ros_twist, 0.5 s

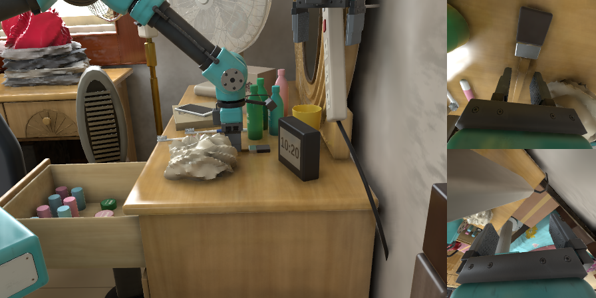R 670 -357 1025, 0 0 -100, 0 -100 0, 94. L 712 -81 743, 1 -1 -100, -75 -66 0, 36. Camera -8 -739 1115, 67 65 -37, 68 -73 -5

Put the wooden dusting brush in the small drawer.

right_twist: {linear: {x: 0.000, y: 0.000, z: 0.000}, angular: {x: 0.00, y: 0.00, z: 0.00}}
right_gripper: {position: 0.094}
left_twist: {linear: {x: -0.001, y: 0.000, z: -0.025}, angular: {x: 0.00, y: 0.00, z: 0.00}}
left_gripper: {position: 0.036}
